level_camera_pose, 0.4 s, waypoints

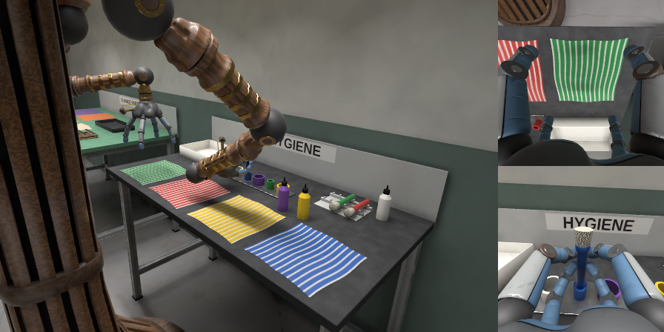R 3 413 1300, 70 -2 72, 54 68 -51, 25, tips 0 -21 178, 24 4 178, 2 24 178, -21 -2 177. L -450 360 1361, 0 100 0, -100 0 1, 195, tips 0 110 179, 110 0 179, 0 -110 179, -110 0 179. Base. Camera 529, 1 33 94, 100 -2 0
R501603575570498572554568449025t500500500i500500500m500500500r500500500 L387590590500600500400500501195t500500500i500500500m500500500r500500500 B500500500

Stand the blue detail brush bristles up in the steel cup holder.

R501604575570498572554568450010t502510495i486488493m490487493r511510494
